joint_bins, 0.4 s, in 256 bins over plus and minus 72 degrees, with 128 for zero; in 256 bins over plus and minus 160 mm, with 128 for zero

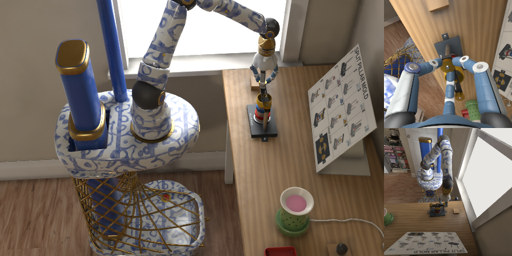R joints -59 34 -48 103 30 56 46, 479 174 164, 0 0 -100, 68 -74 0, 23, tips 0 -21 146, 19 7 146, -11 13 146. Torso joints 523. Base. Camera 179 -1242 1537, 1 66 -75, 100 -4 -2

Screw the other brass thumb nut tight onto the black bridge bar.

128 128 128 128 128 128 127 54 128 120 129 136 131 130 120 134 130 128 128 128 128
